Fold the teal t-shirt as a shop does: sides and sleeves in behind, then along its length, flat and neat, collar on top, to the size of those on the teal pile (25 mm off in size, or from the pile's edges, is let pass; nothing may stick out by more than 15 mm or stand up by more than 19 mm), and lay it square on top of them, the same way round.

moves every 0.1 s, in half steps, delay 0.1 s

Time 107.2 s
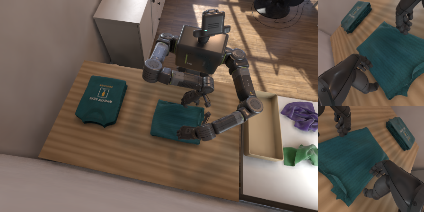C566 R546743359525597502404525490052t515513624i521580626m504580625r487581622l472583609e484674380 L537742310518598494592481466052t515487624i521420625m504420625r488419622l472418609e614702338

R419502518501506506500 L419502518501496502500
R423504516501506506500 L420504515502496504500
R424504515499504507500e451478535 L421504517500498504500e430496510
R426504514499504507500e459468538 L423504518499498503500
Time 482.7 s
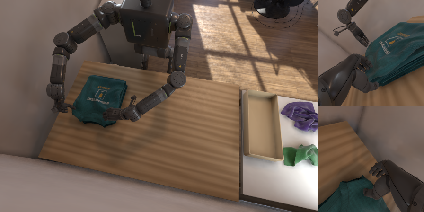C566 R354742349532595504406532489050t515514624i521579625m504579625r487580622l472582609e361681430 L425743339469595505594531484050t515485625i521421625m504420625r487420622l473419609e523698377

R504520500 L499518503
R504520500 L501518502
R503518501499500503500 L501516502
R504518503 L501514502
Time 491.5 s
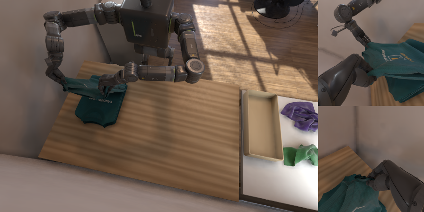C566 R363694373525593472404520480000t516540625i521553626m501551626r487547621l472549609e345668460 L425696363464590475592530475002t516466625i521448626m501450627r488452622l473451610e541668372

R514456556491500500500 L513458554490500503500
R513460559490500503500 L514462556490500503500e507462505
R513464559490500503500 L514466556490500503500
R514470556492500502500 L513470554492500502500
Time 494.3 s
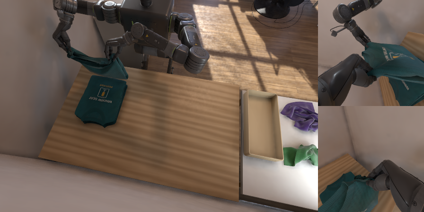C566 R371675412521585452403511477000t516540625i521553626m501551626r487547621l472549609e345667498 L432678401460579455591527467002t516466625i521448626m501450627r488452622l473451610e541652374

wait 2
R503502496 L502504499e500498500
R502508495 L502510499e502500499
R502514490 L503512496503500501500
R501514488502500499500 L501510493
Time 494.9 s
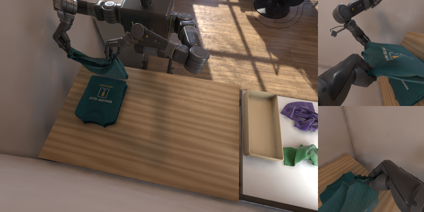C566 R371677411521585452403510477000t516540625i521553626m501551626r487547621l472549609e345668498 L432679401460580455591527467002t516466625i521448626m501450627r488452622l473451610e542652374

R501514488 L500512491
R500514487 L501512488
R499514485503500501500 L500512487502500499500
R498512483 L499512485
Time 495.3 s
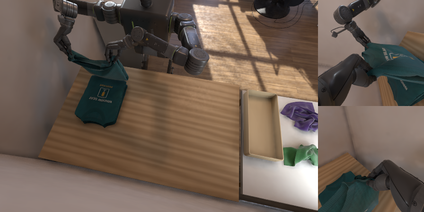C566 R371681409521586453403511477000t516540625i521553626m501551626r487547621l472549609e345668496 L432682399460580456590528468002t516466625i521448626m501450627r488452622l473451610e542655374

R498512479504500500500 L498512483504500500500
R498510474504500500500 L498510479506500499500
R496506471504500500500 L498508471506500499500
R497506468506500499500 L496508466506500499500
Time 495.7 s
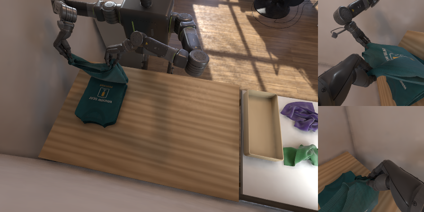C566 R370683405521587455403512477000t516540625i521553626m501551626r487547621l472549609e344668493 L431685395460582458591528469002t516466625i521448626m501450627r488452622l473451610e543657373

R496508463508500498500 L496510462506500499500
R495508460508500498500 L494510458506500499500
R495510460506500499500 L494510455509500500500
R495512460506500499500e499496460 L494512455509500500500
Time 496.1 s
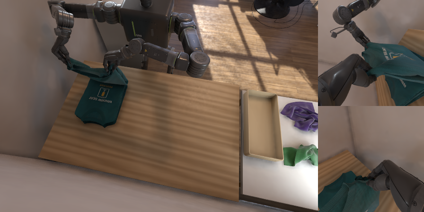C566 R368685397523589460404515478000t516540625i521553626m501551626r487547621l472549609e343668484 L429688387461584462591528470002t516466625i521448626m501450627r488452622l473451610e544659373

R494514458506500499500e499494460 L495516457508500498500
R493518456508500498500 L494520458508500498500
R493524456509500500500 L493524456508500498500
R493524456507500501500 L492524455506500499500
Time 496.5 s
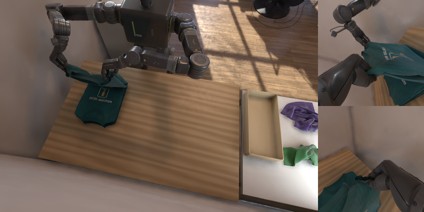C566 R366689388524591465404517478000t516540625i521553626m501551626r487547621l472549609e343667475 L428692378462587468591529472002t516466625i521448626m501450627r488452622l473451610e545661373

R494528454508500498500 L494528454509500500500e492518498
R494530454508502498500 L494530455509500500500e487516498
R493532456509502500500 L494530458508500498500
R496530462507500501500 L495528464506500499500
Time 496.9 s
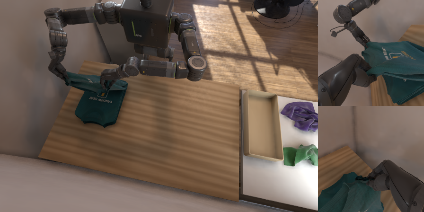C566 R364696378525593471404520480000t516540625i521553626m501551626r487547621l472549609e344669465 L425698368463589473592530474002t516466625i521448626m501450627r488452622l473451610e543665372

R498516479 L498518479504500500500
R502504495500500500500
hold
hold
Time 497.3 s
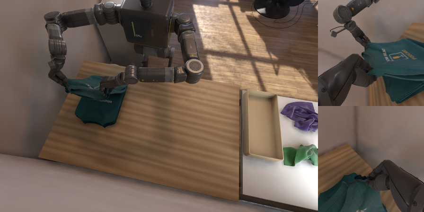C566 R363701372525593475404520480000t516540625i521553626m501551626r487547621l472549609e345670460 L424703363464590477592530474002t516466625i521448626m501450627r488452622l473451610e541669372

hold
hold
hold
L503498501
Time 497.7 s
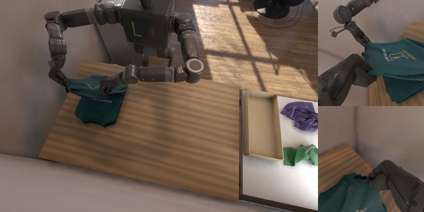C566 R363701372525593475404520481000t516540625i521553626m501551626r487547621l472549609e345670460 L424703363464590476592530474002t516466625i521448626m501450627r488452622l473451610e541669372

L503496501
hold
hold
R501496502
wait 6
R499514485504500500500 L501514486504498500500
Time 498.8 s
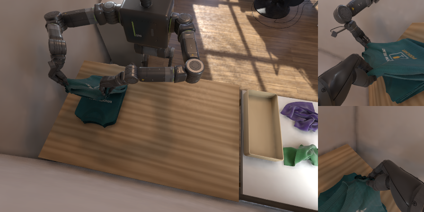C566 R363701372525593474404520481000t516540625i521553626m501551626r487547621l472549609e345670460 L424703362464590476592530474002t516466625i521448626m501450627r488452622l473451610e541669372

R497530468508500498500 L498530470508498498500
R495540460510500497500 L496540462508500498500
R496540462508500498500 L494540463508502498500
R496542466509500500500 L496540466509500500500
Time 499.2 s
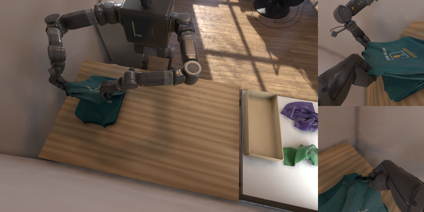C566 R362707367527594479404523482000t516540625i521553626m501551626r487547621l472549609e347671455 L423708357465592480592530476002t516466625i521448626m501450627r488452622l473451610e539674372

R496540471507500501500 L497538472509500500500
R497540472506500499500 L498540474508500498500
R496540475508500498500 L499538476506500499500
R497540477508500498500 L497540477506498499500e480524504
